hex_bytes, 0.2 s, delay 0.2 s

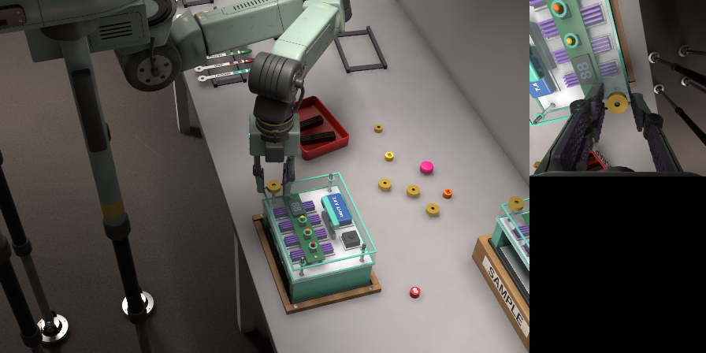R 19 1009 932, 0 100 0, -100 0 -1, 33. Base. Camera 1135, 0 73 68, 100 0 0

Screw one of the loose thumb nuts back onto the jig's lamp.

80A8008007FA800331B90800800800
